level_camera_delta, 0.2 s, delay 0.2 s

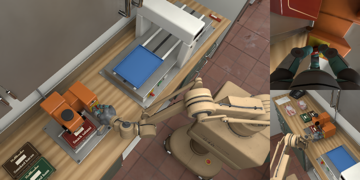R -169 1036 395, -73 31 61, -7 -92 39, 15, tips 0 -18 120, 18 11 123, -12 7 122. Camera 1125, 3 89 45, 100 -3 0

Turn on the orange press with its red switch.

R500500500488502510485t500518487i473484479m522488482
